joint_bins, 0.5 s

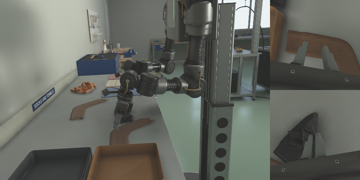R joints 5 9 -39 106 -2 -91 62, 414 -100 893, 27 0 -96, -32 -94 -9, 4. L joints -3 -9 23 113 -34 -89 10, 431 304 915, 34 1 -94, 3 -100 0, 35. Torso joints 940. Base. Camera 338 1214 1321, 0 -96 -27, -100 1 -5

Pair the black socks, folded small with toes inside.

150 117 106 124 116 97 123 4 128 128 128 128 128 128 128 80 128 128 128 128
